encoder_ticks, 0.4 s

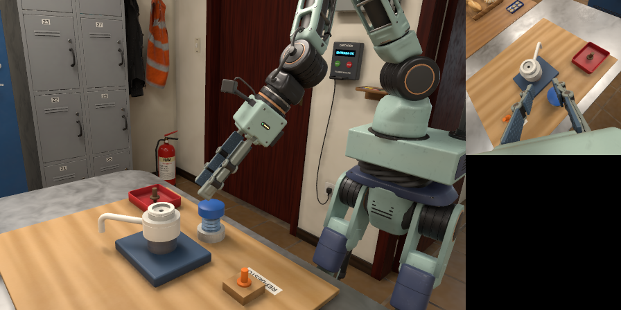R joints 40 32 43 122 -99 35 -69, 575 -123 145, 51 -32 -80, -53 -85 0, 46. Torso joints 416. Camera 978 363 408, -66 -69 -31, -73 68 4
2509,2413,2533,3435,922,2448,1267,46,416

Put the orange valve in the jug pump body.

2422,2437,2561,3439,905,2463,1272,46,416
